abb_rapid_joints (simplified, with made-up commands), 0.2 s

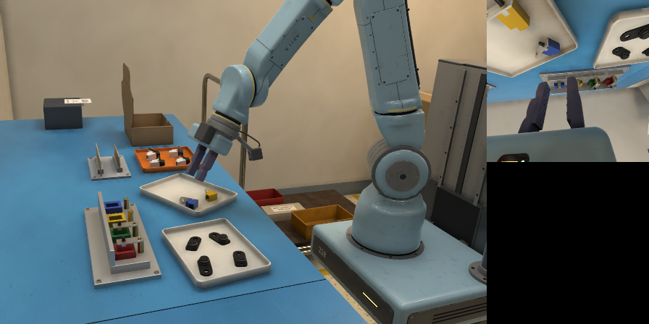R joints 28 10 9 134 51 21 -90, 461 -89 85, 48 13 -87, -24 97 1, 26. Torso joints 489. Camera 701 733 419, -35 -87 -34, -93 35 5
MoveAbsJ [28.0,10.4,8.5,134.2,50.8,21.1,-90.4], v10, fine, tool0;
g_MoveTo 26.3;
Set_torso [489.4];

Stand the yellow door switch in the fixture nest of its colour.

MoveAbsJ [38.7,8.3,10.3,138.9,58.6,26.8,-112.1], v300, fine, tool0;
